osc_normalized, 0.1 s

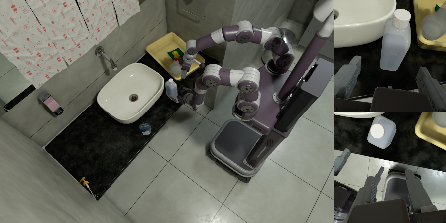R 497 154 259, 14 11 -98, 36 -93 -6, 50. L 484 237 143, 79 -23 -57, -29 -96 -1, 94. Camera -66 916 1442, 35 -35 -87, -78 -63 -6

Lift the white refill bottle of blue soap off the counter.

[0.000, 0.000, 0.000, 0.024, 0.019, -0.153, -0.07, 0.050, -0.027, -0.038, 0.000, 0.000, 0.000, -0.81]
